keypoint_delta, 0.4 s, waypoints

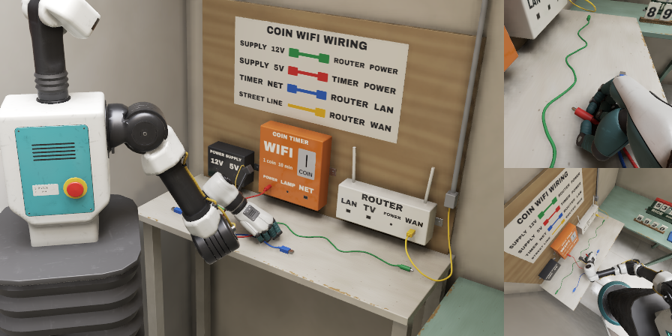R 81 972 1676, 36 85 38, 73 0 -69, 4, tips 18 32 106, 18 58 108, 6 43 75, -10 40 66, -21 39 60. Base. Camera 969, 1 41 91, 100 -2 0

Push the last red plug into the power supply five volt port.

R501492501502500496496500502t500506497i502493496m500500497r500500497l501500496 B500500500
